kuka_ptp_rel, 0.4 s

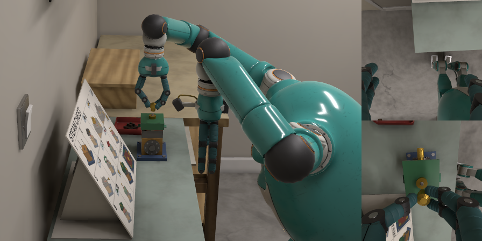R joints 130 66 -66 101 112 -106 -117, 477 -145 171, 0 0 -100, -99 -11 0, 11, tips 0 -14 145, 12 13 146, -12 14 147. L joints 142 106 -67 125 -48 113 -30, 316 309 220, 0 -1 -100, 0 -100 1, 126, tips 0 75 145, 12 -74 147, -12 -74 147. Torso joints 352. Camera 350 1574 792, 2 -93 -36, -100 -4 4

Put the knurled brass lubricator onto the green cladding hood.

R: PTP_REL {A1 0.51, A2 0.82, A3 -1.60, A4 0.01, A5 0.37, A6 1.22, A7 -0.53}
R: GRIP(0.0)
L: PTP_REL {A1 -0.02, A2 -0.05, A3 -0.03, A4 -0.01, A5 -0.03, A6 -0.03, A7 0.01}
